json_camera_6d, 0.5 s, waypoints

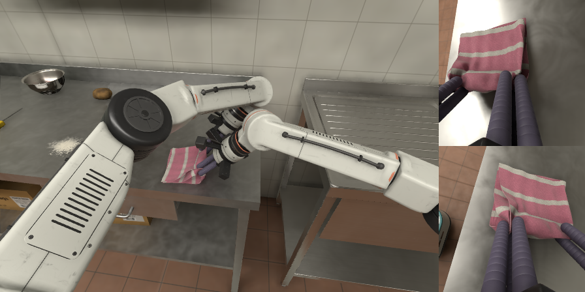R -51 71 684, -63 45 63, -60 -80 -3, 8. L -49 8 758, -64 67 38, -9 -55 83, 8. Camera 1417, 0 -76 -65
{"right": {"position": [-0.051, 0.071, 0.684], "rotation": [-0.492, 0.398, -0.774, -0.601, -0.798, -0.029], "gripper": 0.008}, "left": {"position": [-0.049, 0.008, 0.758], "rotation": [-0.764, -0.495, -0.414, -0.089, -0.554, 0.828], "gripper": 0.008}}

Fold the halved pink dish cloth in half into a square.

{"right": {"position": [-0.050, 0.075, 0.683], "rotation": [-0.512, 0.356, -0.781, -0.533, -0.845, -0.036], "gripper": 0.005}, "left": {"position": [-0.044, 0.011, 0.757], "rotation": [-0.717, -0.559, -0.417, -0.045, -0.559, 0.828], "gripper": 0.005}}
